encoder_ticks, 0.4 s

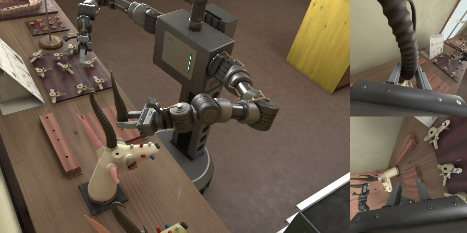R joints 93 84 -91 130 -32 6 -11, 480 -300 180, 54 68 -50, -18 -49 -85, 37. L joints 116 56 -99 87 -31 30 -87, 670 276 371, 52 -77 -38, -83 -56 0, 35. Torso joints 649. Base. Camera 1165 901 1162, -56 -46 -68, -72 68 13
3108,3009,1013,3533,1687,2112,1921,37,3367,2682,917,3034,1692,2395,1061,35,649,0,0,2048

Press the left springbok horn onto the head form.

3108,3010,1013,3533,1687,2113,1921,37,3292,2665,900,2949,1741,2429,995,1,649,0,0,2048
